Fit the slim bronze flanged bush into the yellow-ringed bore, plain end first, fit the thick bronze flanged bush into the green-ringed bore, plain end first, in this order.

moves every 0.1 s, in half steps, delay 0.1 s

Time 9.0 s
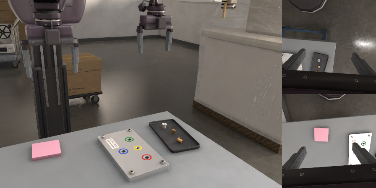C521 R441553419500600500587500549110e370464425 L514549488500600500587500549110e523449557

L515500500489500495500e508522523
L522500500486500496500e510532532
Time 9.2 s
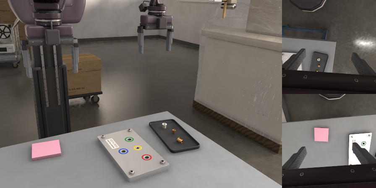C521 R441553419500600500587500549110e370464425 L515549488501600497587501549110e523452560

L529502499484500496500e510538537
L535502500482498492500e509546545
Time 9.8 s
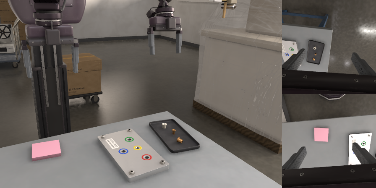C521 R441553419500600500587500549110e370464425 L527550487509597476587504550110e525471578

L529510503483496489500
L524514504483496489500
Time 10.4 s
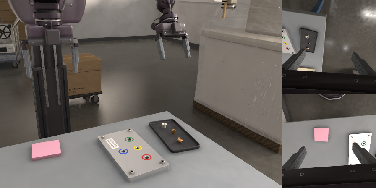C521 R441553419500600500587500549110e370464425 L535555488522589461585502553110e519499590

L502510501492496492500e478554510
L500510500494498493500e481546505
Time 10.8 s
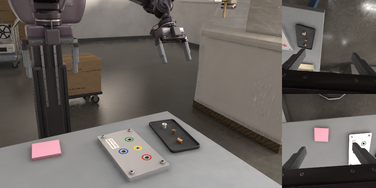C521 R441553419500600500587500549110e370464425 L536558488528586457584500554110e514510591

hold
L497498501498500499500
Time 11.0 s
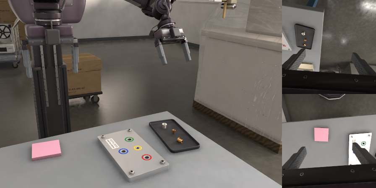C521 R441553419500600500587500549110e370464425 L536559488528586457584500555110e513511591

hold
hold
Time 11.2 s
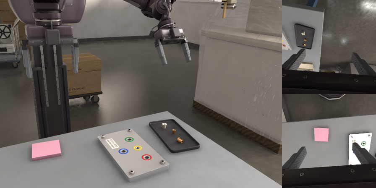C521 R441553419500600500587500549110e370464425 L536558488528585456584500555110e513512591

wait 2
L497498503
L494496504
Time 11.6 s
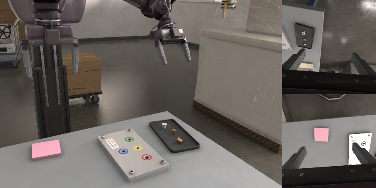C521 R441553419500600500587500549110e370464425 L536558488529585456584500555110e513512591

hold
hold
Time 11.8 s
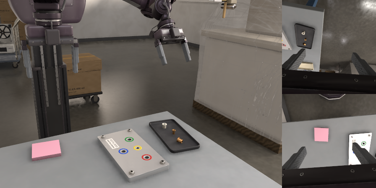C521 R441553419500600500587500549110e370464425 L536558488529585456584500555110e512512592

hold
L495512481502500501460e532456481
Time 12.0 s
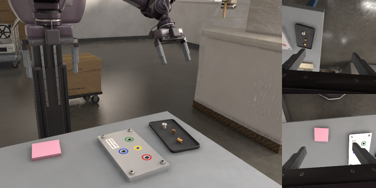C521 R441553419500600500587500549110e370464425 L536558488529585456584500555110e512512592

L491524459504502502460
L494526458504502502460e545444454
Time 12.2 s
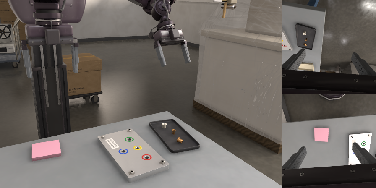C521 R441553419500600500587500549110e370464425 L535561484528586457584500554110e518504588

L500524465503500503500e524494458
L498522469503500503460e507542457
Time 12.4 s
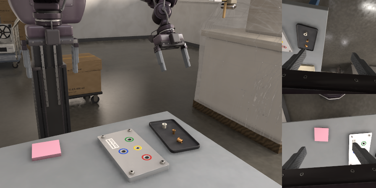C521 R441553419500600500587500549110e370464425 L535564479527587459584500554093e521502583

L492520468504502502460
L490524463504504502460
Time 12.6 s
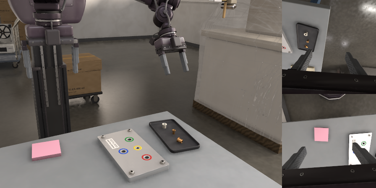C521 R441553419500600500587500549110e370464425 L535567476526588460584500554064e521509578

L490536442505504504462
L489550422507502505500
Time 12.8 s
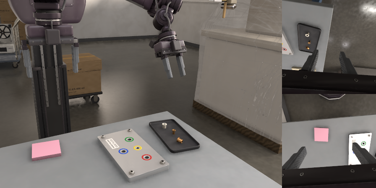C521 R441552419500600500587500549110e370464425 L534571470524589461585500553035e520516571

L488556410507502503500
L487556412507504503500
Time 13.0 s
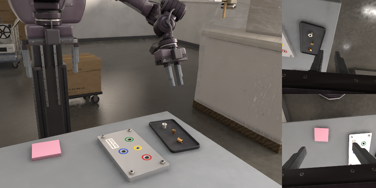C521 R441553419500600500587500549110e370464425 L533577460522590463586500552026e518524559

L486554414507504503500
L487554417507502503500
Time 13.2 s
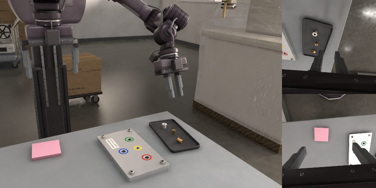C521 R441553419500600500587500549110e370464425 L532584450520592466586500550026e516528549

L489554424507502503500
L493554434506502502500
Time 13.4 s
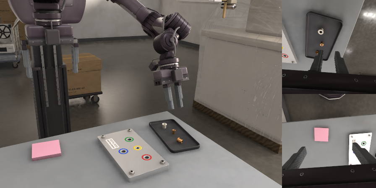C521 R441553419500600500587500549110e370464425 L531590441518593469587500549026e513529539

L494546456
L496536479502500501500
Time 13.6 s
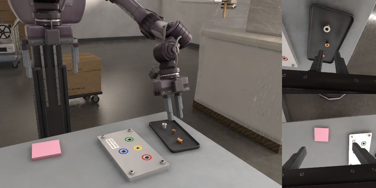C521 R441553419500600500587500549110e370464425 L530596435517594470587499549026e511530533

L498518495
L500504500
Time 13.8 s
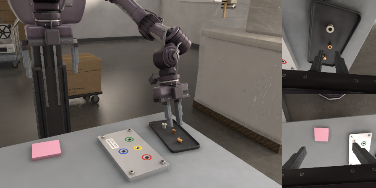C521 R441553419500600500587500549110e370464425 L530598434517594471587499549026e510530531

hold
hold
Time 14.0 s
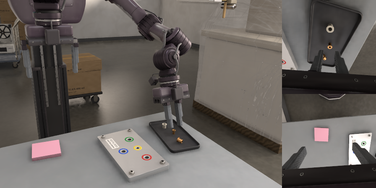C521 R441553419500600500587500549110e370464425 L530598434517594471587500549026e510530531

L498512504
L498524506
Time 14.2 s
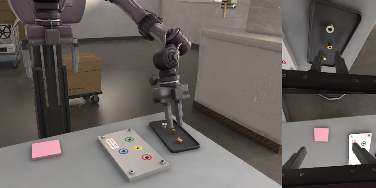C521 R441553419500600500587500549110e370464425 L531599434517594471587500549026e510530531

L498522506
L499512502
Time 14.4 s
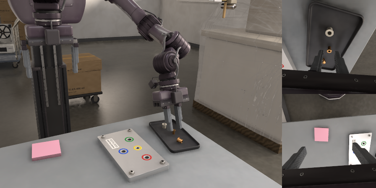C521 R441553419500600500587500549110e370464425 L530602435517594471587499549026e510531532

L497504501
hold
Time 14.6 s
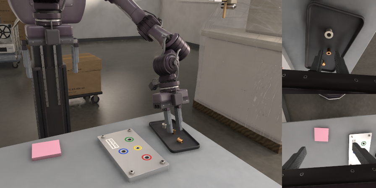C521 R441553419500600500587500549110e370464425 L531603435517594471587500549026e510531532

hold
L499498502498500499474
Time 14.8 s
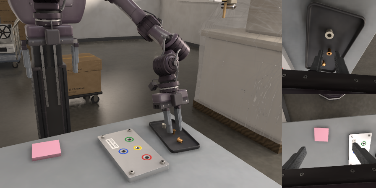C521 R441553419500600500587500549110e370464425 L530603435517594471587500549026e510531532

hold
hold
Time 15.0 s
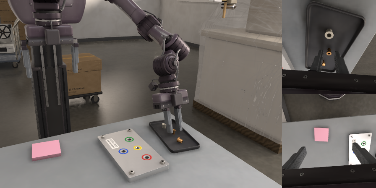C521 R441553419500600500587500549110e370464425 L531603435517594470587500549026e510531532

hold
hold
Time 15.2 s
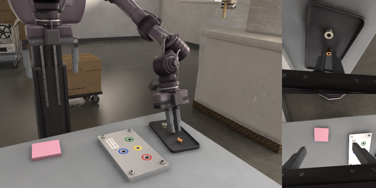C521 R441553419500600500587500549110e370464425 L531603435517594470587500549011e510531532

hold
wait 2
L494476500
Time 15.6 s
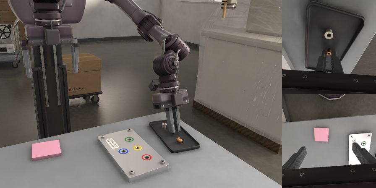C521 R441553419500600500587500549110e370464425 L531603435517594470587500549011e510531532

L488456493
L470452474
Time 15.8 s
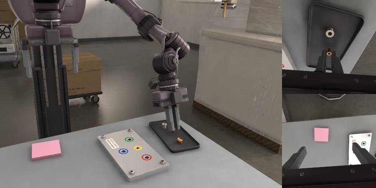C521 R441553419500600500587500549110e370464425 L530599434517594470587500549011e510531532

L447462456
R496500500 L433478443
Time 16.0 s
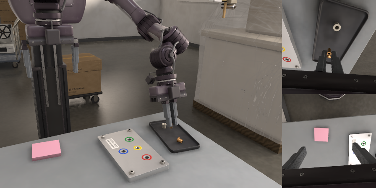C521 R441553419500600500587500549110e370464425 L524595429517594470587500549011e508531527

L426492439
L424498438501500498500
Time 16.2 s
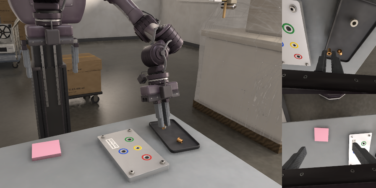C521 R441553419500600500587500549110e370464425 L516594422517594470587500549011e504531521

L427498441
L435506449501500498500
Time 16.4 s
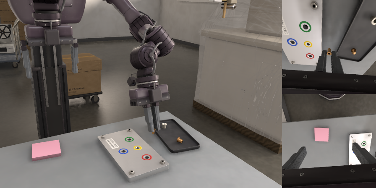C521 R441553419500600500587500549110e370464425 L508594415518594471587499549011e500531514

L447514456e467486449
L466520473e479488467
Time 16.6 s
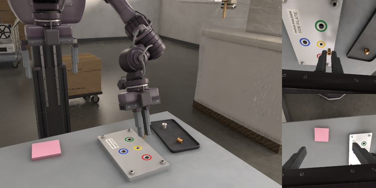C521 R441553419500600500587500549110e370464425 L502596410518594471587498549011e496530509

L483524489
L494516500
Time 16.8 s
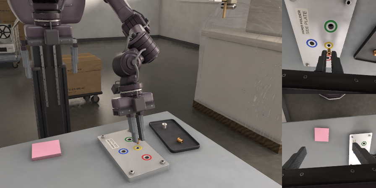C521 R440553419500600500587500549110e370464425 L500599408518594471587498549011e495529507

hold
hold
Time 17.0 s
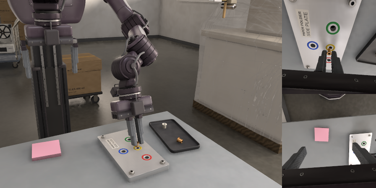C521 R441553419500600500587500549110e370464425 L500599408518594471587498549011e495530508

hold
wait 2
L499500502501500498500
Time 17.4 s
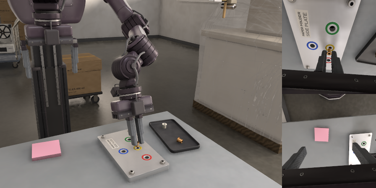C521 R441553419500600500587500549110e370464425 L500599408518594471587498549011e495530508

L501500503
L500502504
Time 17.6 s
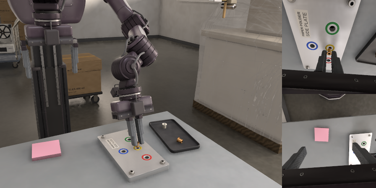C521 R441553419500600500587500549110e370464425 L501600408519594471587498549011e494529507

L500502504
L498502504
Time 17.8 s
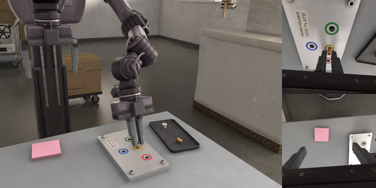C521 R441553419500600500587500549110e370464425 L501600408519594471587498549011e494530507

L499502502
L499502502
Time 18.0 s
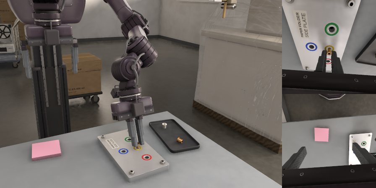C521 R441553419500600500587500549110e370464425 L501601408519594471587497549011e494530507

L499502502
L497502501
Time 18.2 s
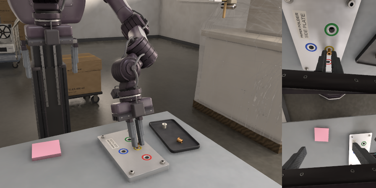C521 R441553419500600500587500549110e370464425 L501601408519594471587497549011e494530507

L497506501
L497504501
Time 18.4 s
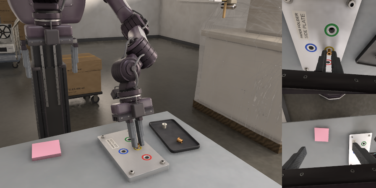C521 R441553419500600500587500549110e370464425 L501601408519594471587497549011e494530507

L499504502
hold
L499504502
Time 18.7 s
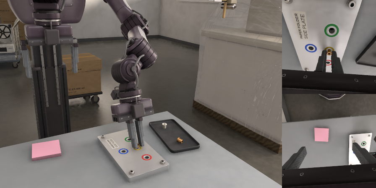C521 R441553419500600500587500549110e370464425 L501602408519594471587498549011e494530507

hold
hold
L497504501500500500510
L497504501500500500508
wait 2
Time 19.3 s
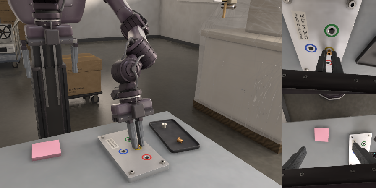C521 R441553419500600500587500549110e370464425 L501602408519594471587497549015e494530507

hold
hold
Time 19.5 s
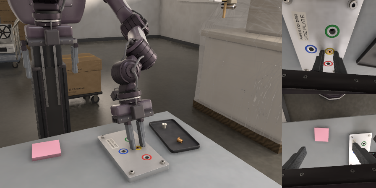C521 R441553419500600500587500549110e370464425 L500602408519594471587498549020e494530507

L500492504498500499497
L501480503497500503500
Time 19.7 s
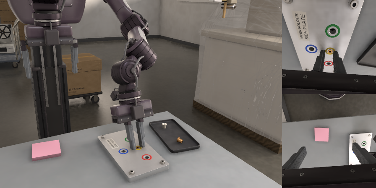C521 R441553419500600500587500549110e370464425 L500602408519594471587498549016e494530508

L500478500
L499488502499500502500
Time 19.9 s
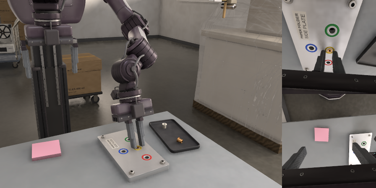C521 R441553419500600500587500549110e370464425 L501600408518594470587499549016e495530508

hold
hold
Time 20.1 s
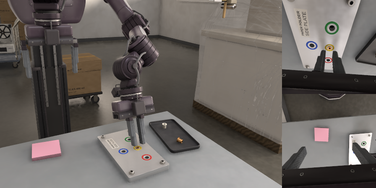C521 R441553419500600500587500549110e370464425 L501599408517594470587500549016e495530508

L497496501500500500484
hold
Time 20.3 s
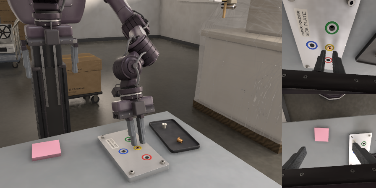C521 R441553419500600500587500549110e370464425 L501599408517594470587500549016e495530508

hold
hold
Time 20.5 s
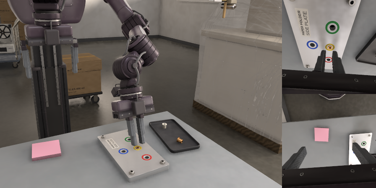C521 R441553419500600500587500549110e370464425 L501599408517594470587500549000e495530508

hold
hold
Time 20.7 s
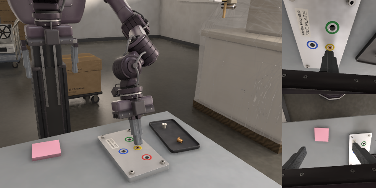C521 R441553419500600500587500549110e370464425 L501599408517594470587500549000e495530508

L498502504
L498508504
L500510504
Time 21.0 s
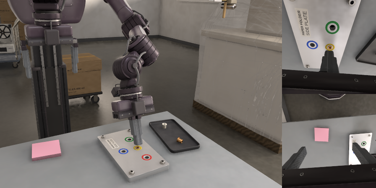C521 R441553419500600500587500549110e370464425 L501600408517594470587500549000e495530508

L499510502
L499510502
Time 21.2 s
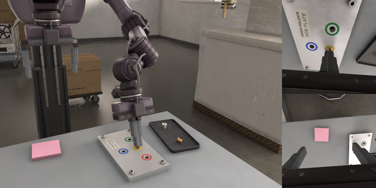C521 R441553419500600500587500549110e370464425 L501601408517594470587500549000e494530508

L499506502
L498506504
